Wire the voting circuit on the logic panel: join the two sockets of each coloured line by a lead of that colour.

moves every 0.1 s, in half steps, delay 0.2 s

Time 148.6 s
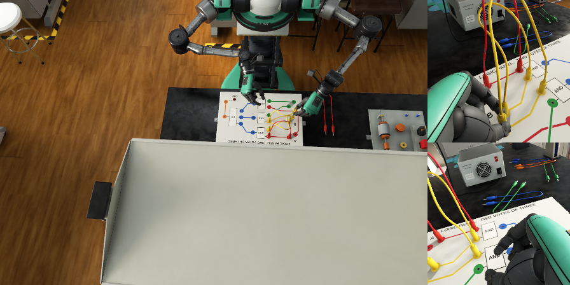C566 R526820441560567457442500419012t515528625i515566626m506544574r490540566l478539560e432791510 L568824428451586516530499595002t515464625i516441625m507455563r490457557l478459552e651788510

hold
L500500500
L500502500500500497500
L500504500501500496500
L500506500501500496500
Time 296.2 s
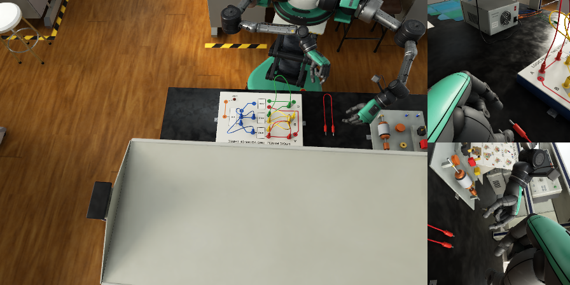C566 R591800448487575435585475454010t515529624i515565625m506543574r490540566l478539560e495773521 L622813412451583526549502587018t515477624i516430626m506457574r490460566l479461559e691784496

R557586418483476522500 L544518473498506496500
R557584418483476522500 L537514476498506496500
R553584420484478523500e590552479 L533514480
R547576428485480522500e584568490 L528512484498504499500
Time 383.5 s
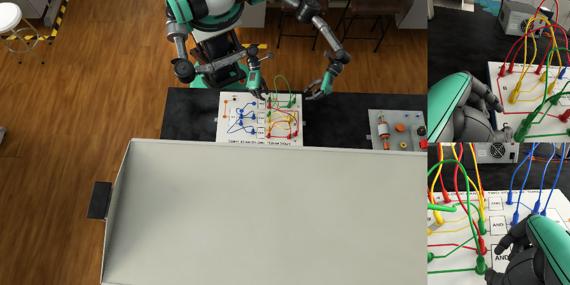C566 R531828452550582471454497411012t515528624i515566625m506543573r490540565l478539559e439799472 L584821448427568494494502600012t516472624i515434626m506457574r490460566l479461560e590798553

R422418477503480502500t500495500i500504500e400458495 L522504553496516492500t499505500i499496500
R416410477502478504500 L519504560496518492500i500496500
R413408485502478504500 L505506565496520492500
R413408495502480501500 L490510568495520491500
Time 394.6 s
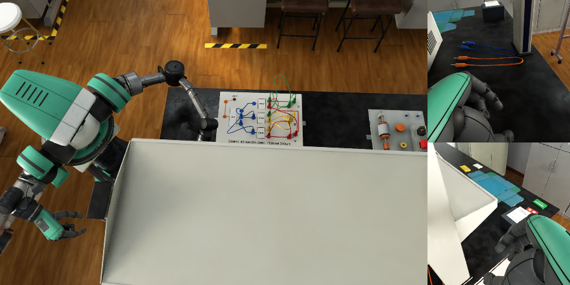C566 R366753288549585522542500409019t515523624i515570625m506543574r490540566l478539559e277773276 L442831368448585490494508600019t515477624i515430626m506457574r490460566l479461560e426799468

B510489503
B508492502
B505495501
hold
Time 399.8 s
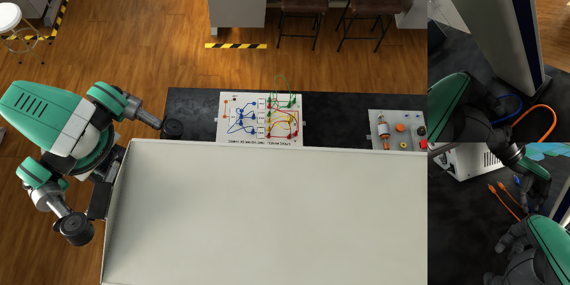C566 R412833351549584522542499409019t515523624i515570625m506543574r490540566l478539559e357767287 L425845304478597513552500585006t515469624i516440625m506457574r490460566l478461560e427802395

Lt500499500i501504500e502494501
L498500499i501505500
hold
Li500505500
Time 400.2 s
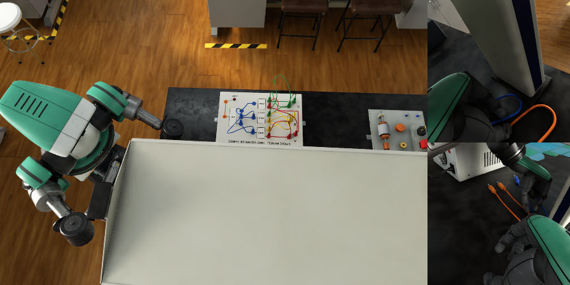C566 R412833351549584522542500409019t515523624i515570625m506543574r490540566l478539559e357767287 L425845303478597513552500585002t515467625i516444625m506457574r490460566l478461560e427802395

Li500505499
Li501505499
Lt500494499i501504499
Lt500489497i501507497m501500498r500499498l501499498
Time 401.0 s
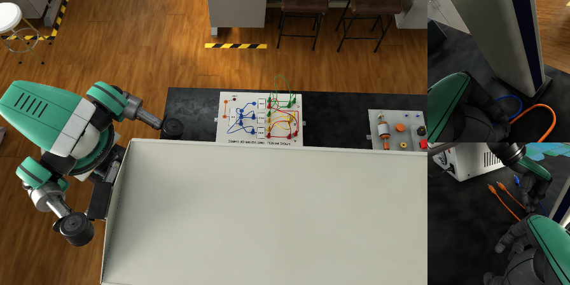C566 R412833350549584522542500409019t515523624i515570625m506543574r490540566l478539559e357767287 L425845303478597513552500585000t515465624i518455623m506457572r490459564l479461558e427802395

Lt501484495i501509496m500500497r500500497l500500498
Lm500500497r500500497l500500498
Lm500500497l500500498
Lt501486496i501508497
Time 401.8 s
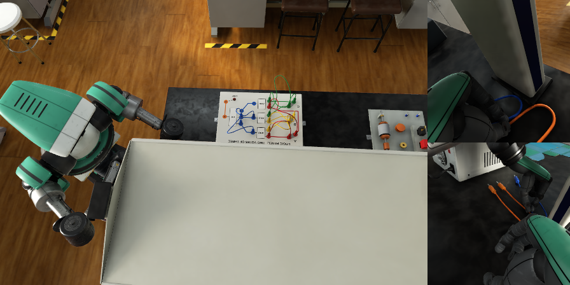C566 R412833351549584522542500409019t515523624i515570625m506543574r490540566l478539559e357767287 L425845303478597513552500585000t515463624i517453624m506457566r490460559l479460553e427802395

L500500500t500509501i499490501m500500502r500500502l500500502
Lt500507501i499493501m500500502r500500502l500500502
hold
Lt499504501i499496500l500500502
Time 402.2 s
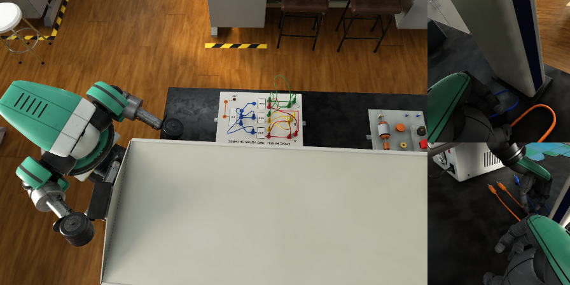C566 R412833350549584522542500409019t515523624i515570625m506543574r490540566l478539559e357767287 L425845303478597513552500585008t515470624i516437625m506457573r490460565l479461557e427802395

hold
Li499498500
Lt499502500i499499500
Li499500500
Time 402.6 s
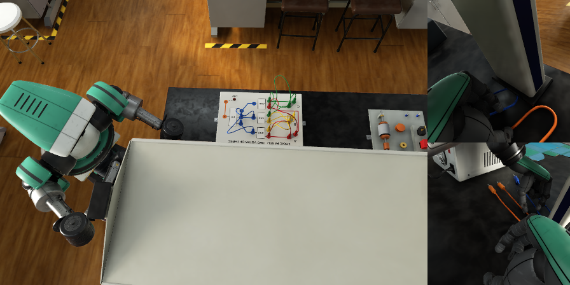C566 R412833350549584522542500409019t515523624i515570625m506543574r490540566l478539559e357767287 L425845303478597513552500585013t515473625i515433625m506457574r490460566l478461559e427802395

hold
L505500504t499501500i500501500
L513494510
L524488519t499500500i500502500
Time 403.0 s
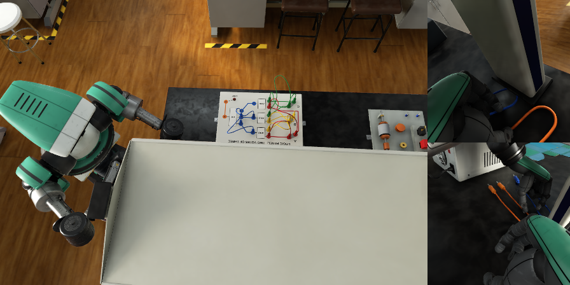C566 R412833350549584522542500409019t515523624i515570625m506543574r490540566l478539559e357767287 L425845303478597513552500585013t515473624i515433625m506457574r490460566l478461560e427802395

L535480527t500499500
L532478515t500498500
L518486481i500501500
L501494457
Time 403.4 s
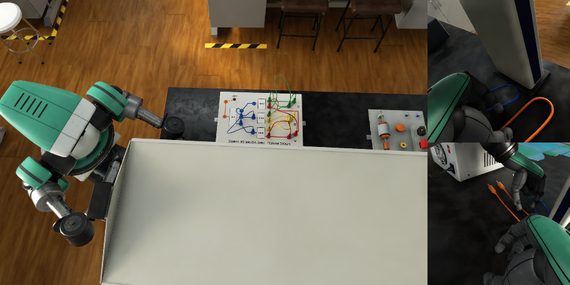C566 R412833350549584522542500409019t515523624i515570625m506543574r490540566l478539559e357767287 L429843307478597513552500585012t515473624i515434625m506457574r490460566l478461560e428801397

L496498456
L497498472
L499498489498500499500
hold
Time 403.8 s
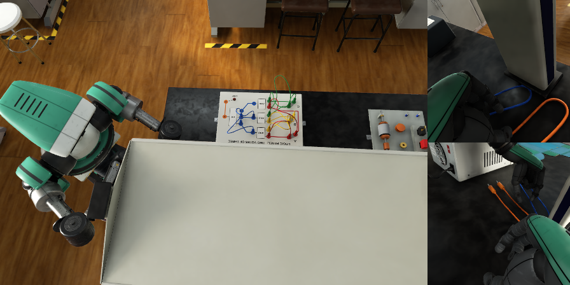C566 R412833350549584522542500409019t515523624i515570625m506543574r490540566l478539559e357767287 L431842301478597514552500585011t515471624i515435625m506457574r490460566l478461560e425798389

L500500500
hold
hold
L504498518499502502500
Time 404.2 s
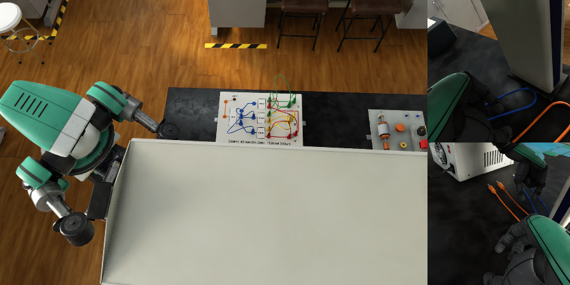C566 R412833351549584522542499409019t515523624i515570625m506543574r490540566l478539559e357767287 L431841300478597513552500585010t515471624i515435625m506457574r490460566l478461560e424797388

R502500501 L509498540496502505500
R505500504e503510500 L517498569493502509500e535522578
R505498507e502518497 L522498591489504514500
R505498504e501520496 L529496612486506517500
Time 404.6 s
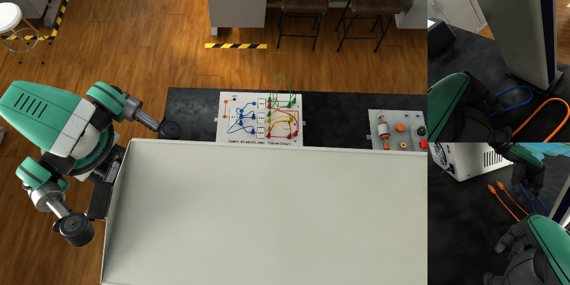C566 R412833350549584522542500409019t515523624i515570625m506543574r490540566l478539559e357767287 L432841303477597512553502585010t515471624i515435625m506457574r490460566l478461560e426799392

R505498504500502500500e502518497 L532494624484506518500
R505500504 L534494631481504518500
R503500505 L537496628479504514500
R506500505e503510502 L533494594473500499500
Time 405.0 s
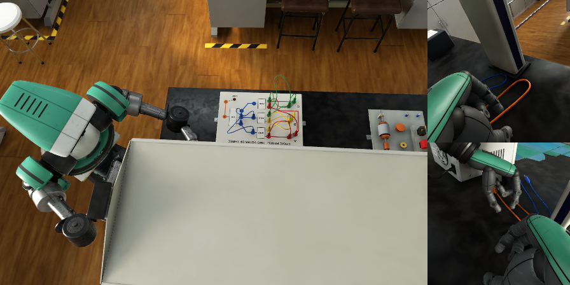C566 R413833351549584522541500409019t515523624i515570625m506543574r490540566l478539559e357771287 L437840324468595503555516582010t515471624i515435625m506457574r490460566l478461560e433805414

R506500505e503518500 L529494551467496484500
R506498505e503520500 L519494505467492474500
R506500505e503520500 L511498473472490468500
R509498505 L509496456472488465500
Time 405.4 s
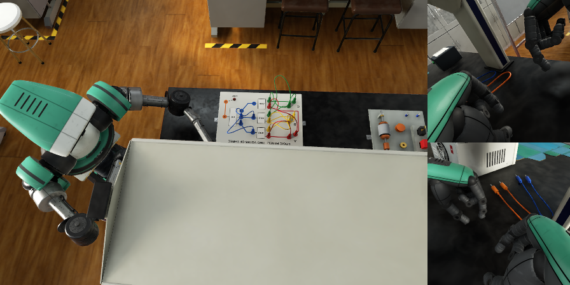C566 R415833352549585522541500409019t515523624i515570625m506543574r490540566l478539559e358773287 L444839343469594485555531577010t515471624i515435625m506457574r490460566l478461560e431809436

R509500505 L507498452472488465500
R509500507 L507498455472488465500
R509500507 L506500454472488465500
R508498506 L508502448473488463500e495512503
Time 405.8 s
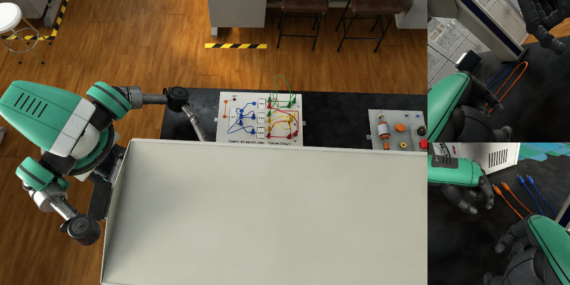C566 R416833353549585522541500409019t515523624i515570625m506543574r490540566l478539559e359776288 L447838335494593464557533575010t515471624i515435625m506457574r490460566l478461560e429811441

R509498505 L508502435477488461500
R508498503 L507502417482488458500
R508498503 L503500396488488457500
R505500504502500501500 L501500379495490455500
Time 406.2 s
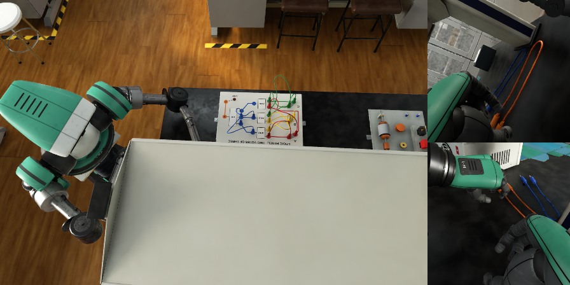C566 R418833355549585522541500409019t515523624i515570625m506543574r490540566l478539559e360777289 L450839323521583448560531574010t515471624i515435625m506457574r490460566l478461560e428813441

R505500504 L502502369501492457500
R505500504 L501502366505492458500
R505500504 L502502372505492461500
R505498504 L500500388505492471500
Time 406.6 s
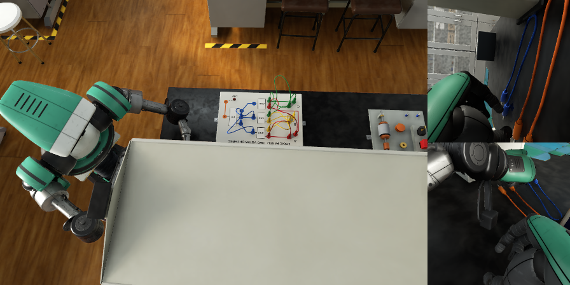C566 R420833355548585522541500409019t515523624i515570625m506543574r490540566l478539559e361777290 L452838299548569446562516577010t515471624i515435625m506457574r490460566l478461560e429814423

R505498504 L496500408504494482500
L496500431502498491500
R503500502 L497500449
L498500473
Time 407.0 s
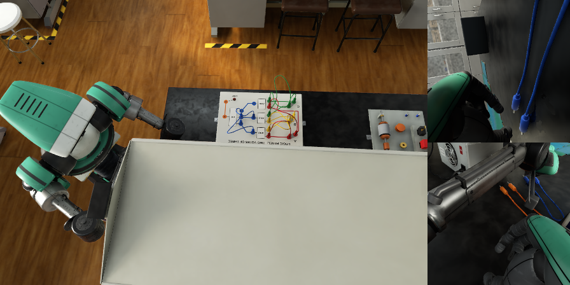C566 R421833356548585522541500409019t515523624i515570625m506543574r490540566l478539559e362777291 L453838276564560451560501580010t515471624i515435625m506457574r490460566l478461560e425812399

hold
hold
hold
L495504506
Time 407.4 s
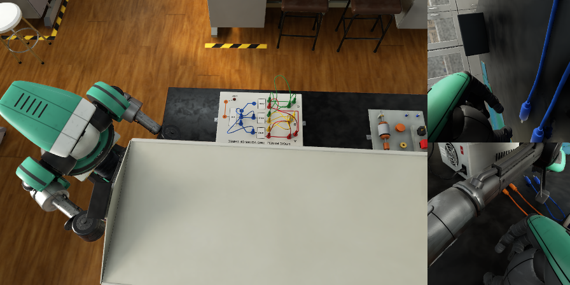C566 R421833356548585522541500409019t515523624i515570625m506543574r490540566l478539559e362777291 L453839269565559452560500580010t515471624i515435625m506457574r490460566l478461560e422810392

L489508511500498500500
L486514517
L488518519
L490524513
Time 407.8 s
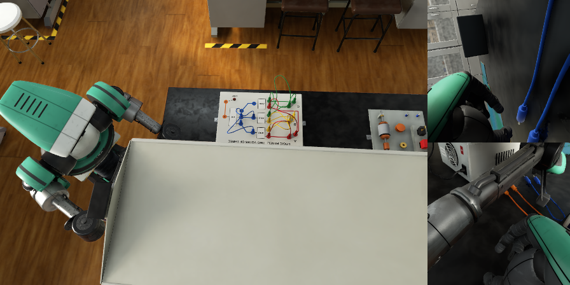C566 R421833356548585522541500409019t515523624i515570625m506543574r490540566l478539559e362777291 L451840270565559452559500580010t515471624i515435625m506457574r490460566l478461560e422811393

L496524505
L499524502
L500520500
L500512500
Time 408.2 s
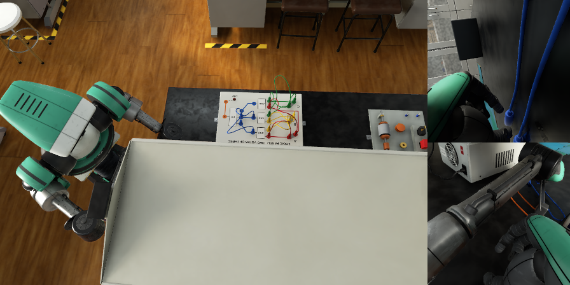C566 R421833356548585522541500409019t515523624i515570625m506543574r490540566l478539559e362777291 L450845272565559452559500581010t515471624i515435625m506457574r490460566l478461560e422814396

hold
Lt501500500
hold
Lt501498500i500503500
Lt501496500i501505500
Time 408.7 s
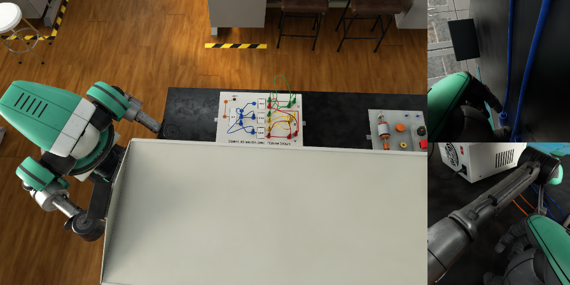C566 R421833356548585522541500409019t515523624i515570625m506543574r490540566l478539559e362777291 L450846272565558452559500581010t514471624i515435625m506457574r490460566l478461560e421815396

L500500500t501495500
Li501507500
Lt501496500i501507500
Lt500496500i501507499
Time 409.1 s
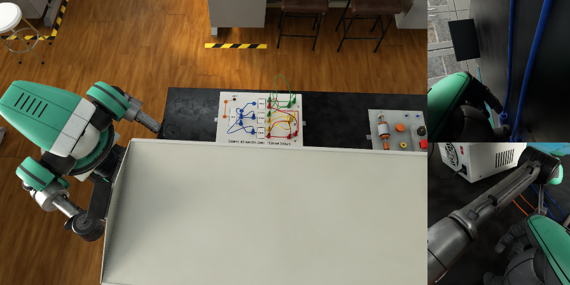C566 R421833356548585522541500409019t515523624i515570625m506543574r490540566l478539559e362777291 L450846272565558452559500581006t515468624i515437626m506457574r490460566l478461560e421815396

Lt500496500i501507499
Lt500497499i501508498r500500499
Lt501492497i502512496m500500497r500500497l501500498
Lt502487495i503516494
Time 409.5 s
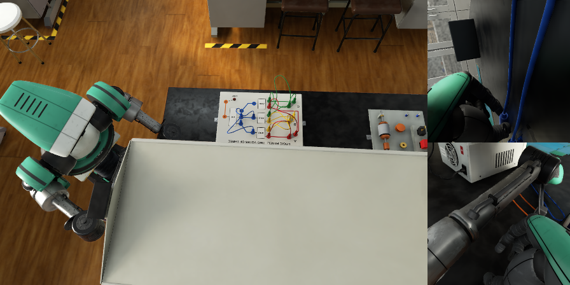C566 R421833356548585522541500409019t515523624i515570625m506543574r490540566l478539559e362777291 L450846272565559452559500580002t515466625i516441626m506457574r490460566l478461560e421815396

Li503514495m500500497r500500497l501499497
Lt501486496i502515495m500500497r500500497
Li502515495m500500497r500500497l501500498
Lm500500497r500500497l500500498
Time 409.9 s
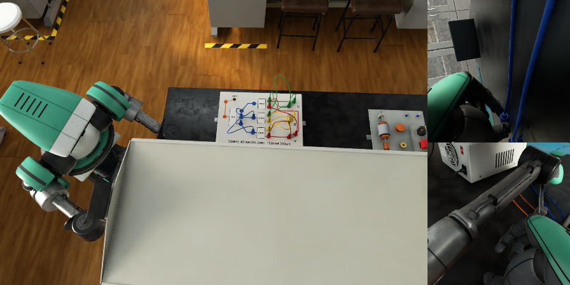C566 R421833356548585522541500409019t515523624i515570625m506543574r490540566l478539559e362777291 L450846272565558452559500581000t515465624i516443626m506457571r490460563l479461557e421815396

L502500501
L502498501t502487496m500500497r500500497l500500498
hold
Lt502491497i502511496m500500497r500499498l500499498
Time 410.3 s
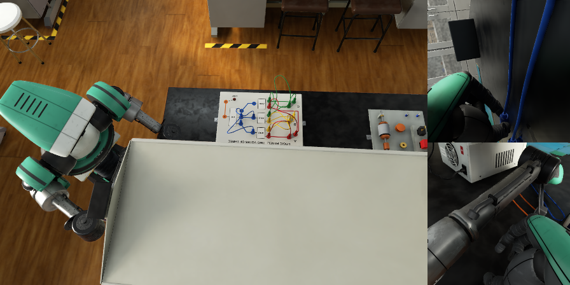C566 R421833356548585522541500409019t515523624i515570625m506543574r490540566l478539559e362777291 L450846272565559452559500581000t515465624i516443626m507457568r491460560l479460555e421815396

Lt501494498i501507497m500499498
Lr499498500
Li501507498m500499500
Lm500500501l500500501
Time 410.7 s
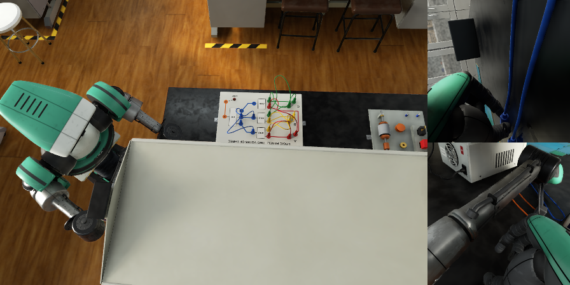C566 R421833356548585522541500409019t515523624i515570625m506543574r490540566l478539559e362777291 L450846272565559452559500581001t515466624i516443626m507456565r491460558l479459552e421815396

hold
hold
hold
L498498499
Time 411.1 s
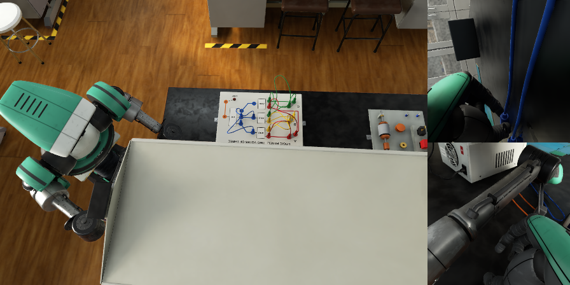C566 R421833356548585522541500409019t515523624i515570625m506543574r490540566l478539559e362777291 L450846272565559452559500581002t515466624i516442626m507456565r490458558l478459553e421815396

hold
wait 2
L500486503t501492497i501509497
L502472507499500502500t501491497l501500499
L508468522498500506500m500500499r500499499
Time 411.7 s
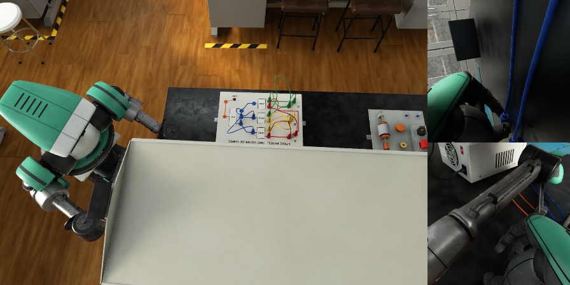C566 R421833356548585522541500409019t515523624i515570625m506543574r490540566l478539559e362777291 L450846272565559452559500581002t515466624i516442626m507456565r490458558l478459553e421815396

L517474544499498512500t501491498l500499499
L529478566501498518500
L537480583500498523500t501490498i501510497m500500499r500500499
L543478595500498526500t501488496i502512496l500500499
